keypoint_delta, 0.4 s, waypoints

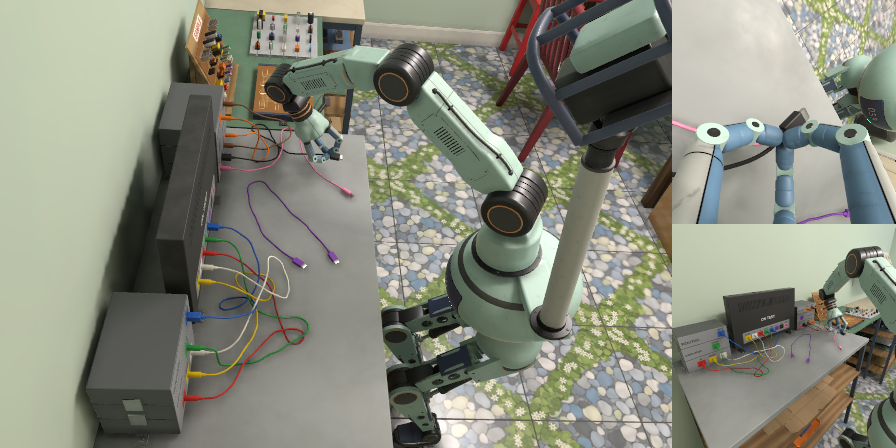R 81 1066 1251, 52 85 -3, 38 -26 -88, 2, tips 0 -10 132, 6 4 131, -8 6 133. Base. Camera 1123, 7 73 68, 100 -9 0

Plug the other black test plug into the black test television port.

R500484490496501512490508518t500504498i499499499m505496497 B500500500
